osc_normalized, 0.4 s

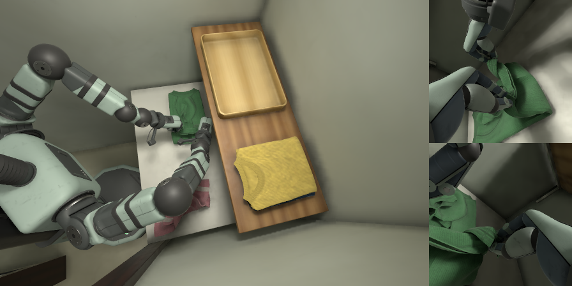R 599 -168 102, 28 18 -94, 81 48 34, 1, tips 11 29 105, 18 41 105, 4 45 106, -11 38 102. L 492 -100 104, 7 -4 -100, -88 47 -8, 0, tips 11 -32 105, 14 -44 106, 4 -44 105, -11 -38 103. Base. Camera 301 -398 965, 30 15 -94, 69 -72 10

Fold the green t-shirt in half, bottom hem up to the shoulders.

[0.047, 0.064, -0.001, 0.000, 0.000, 0.000, 1.00, 0.000, 0.000, 0.000, 0.000, 0.000, 0.000, 0.000, 0.000, 0.000, 0.000, 0.000, 0.000, 0.045, 0.070, 0.000, 0.002, 0.002, 0.031, 1.00, 0.000, 0.000, 0.000, 0.000, 0.000, 0.000, 0.000, 0.000, 0.000, 0.000, 0.000, 0.000, 0.000, 0.000, 0.000]
